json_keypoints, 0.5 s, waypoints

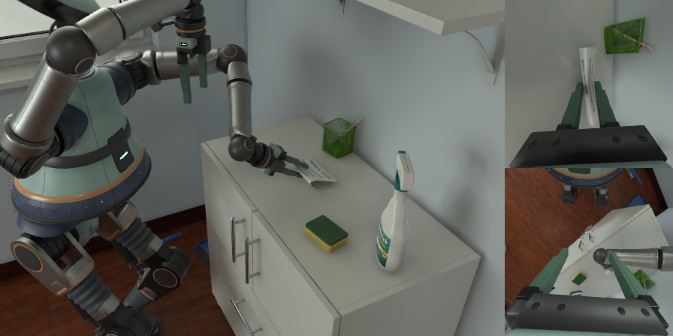R 344 50 342, 0 0 -100, 0 100 0, 80. L 567 245 32, 59 59 -55, 40 39 83, 22. Camera 834 -921 846, -28 78 -56, 94 33 -1
{"right": {"points": [343.9, 49.6, 461.7, 344.0, -0.3, 341.7, 344.1, 99.7, 341.7]}, "left": {"points": [496.6, 174.2, 98.5, 575.4, 253.2, 49.8, 558.8, 237.1, 14.8]}}

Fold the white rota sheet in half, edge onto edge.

{"right": {"points": [343.9, 49.6, 461.8, 344.0, -0.4, 341.7, 344.1, 99.6, 341.8]}, "left": {"points": [479.8, 158.5, 115.1, 558.8, 237.1, 65.8, 542.3, 220.7, 31.0]}}
